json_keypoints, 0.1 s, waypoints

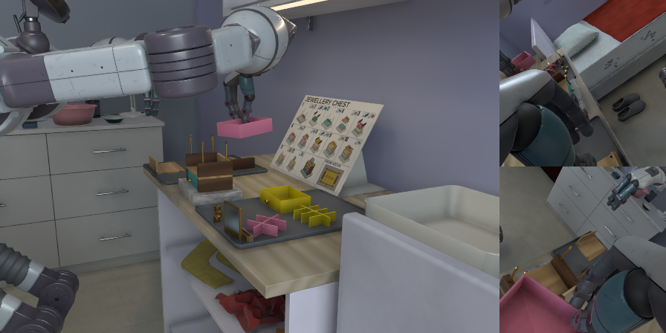R 698 41 236, 6 2 -100, -63 77 -2, 0, tips 22 48 153, 34 68 154, 9 66 154. L 422 393 221, 1 -5 -100, -22 97 -5, 23, tips 21 -37 153, 33 -80 155, 9 -80 154. Base. Camera 529 -1208 388, 15 96 -23, 99 -15 0
{"right": {"points": [691.5, 38.6, 356.1, 704.4, 33.1, 236.5, 691.8, 48.5, 236.1], "thumb": [21.9, 48.2, 153.1], "index": [33.6, 67.7, 154.5], "middle": [9.2, 66.1, 154.2]}, "left": {"points": [421.3, 399.2, 340.5, 417.3, 413.7, 219.5, 426.7, 372.0, 221.8], "thumb": [21.1, -36.7, 152.8], "index": [33.4, -79.6, 154.7], "middle": [9.1, -80.1, 154.2]}, "base": [0.0, 0.0, 0.000]}

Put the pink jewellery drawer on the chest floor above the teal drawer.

{"right": {"points": [630.8, 59.1, 355.4, 646.7, 59.0, 236.0, 628.6, 67.4, 235.3], "thumb": [23.9, 70.3, 144.8], "index": [31.4, 57.3, 150.5], "middle": [7.9, 55.4, 149.1]}, "left": {"points": [421.1, 399.8, 340.4, 417.6, 414.4, 219.4, 426.4, 371.9, 221.8], "thumb": [21.2, -36.4, 152.9], "index": [33.4, -79.5, 154.7], "middle": [9.2, -80.8, 153.7]}, "base": [0.5, -0.8, 0.001]}
